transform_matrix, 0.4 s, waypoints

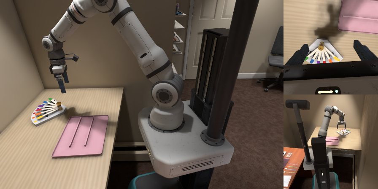R 510 -323 195, 0 0 -100, 1 100 0, 110. Base. Camera 302 566 615, -20 -84 -51, -97 24 -2
matrix: -1.000 0.005 -0.002 0.510 0.005 1.000 0.002 -0.323 0.002 0.002 -1.000 0.195; gripper: 0.110
base: 0.000 0.000 0.000

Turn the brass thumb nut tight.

done
